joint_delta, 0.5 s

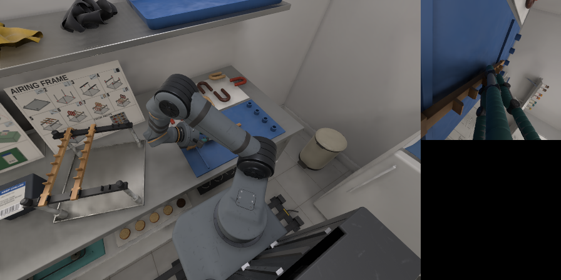R joints 50 -91 48 110 -69 90 -14, 425 -146 36, -1 -87 -49, 87 -25 43, 20. Torso joints 703. Base. Camera 4 132 668, 51 -30 -81, -50 -87 0

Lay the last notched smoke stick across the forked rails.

R455492399535488562431491 B500500500
